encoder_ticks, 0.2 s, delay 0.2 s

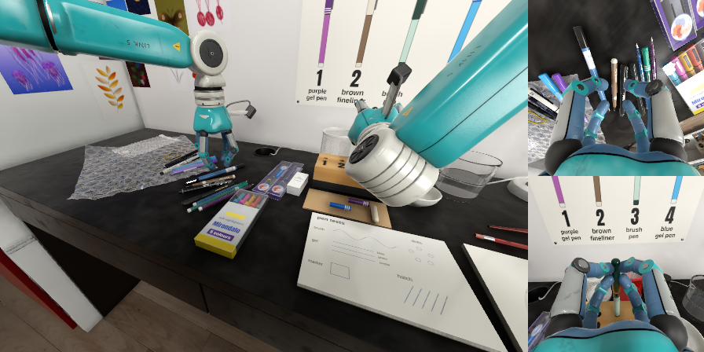R joints 99 21 -129 100 14 -103 -76, 586 -159 161, 97 -25 5, -14 -67 -73, 12, tips 0 -12 118, 13 0 120, 0 13 120, -12 0 118. L joints 78 35 -75 68 -95 82 -56, 561 171 58, -1 0 -100, -23 -97 0, 33, tips 0 23 123, 24 0 123, 0 -23 123, -23 0 123. Torso joints 387. Camera 168 11 253, 86 11 -50, 12 -99 0
3180,2291,576,3183,2207,878,1188,12,0,-12,118,13,0,120,0,13,120,-12,0,118,2930,2446,1200,2816,961,2980,1415,33,0,23,123,24,0,123,0,-23,123,-23,0,123,387

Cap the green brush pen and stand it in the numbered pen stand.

3160,2280,571,3165,2201,878,1193,0,0,9,102,-20,0,89,0,-21,88,20,0,90,2930,2446,1200,2816,961,2979,1414,33,0,23,123,24,0,123,0,-23,123,-23,0,123,387
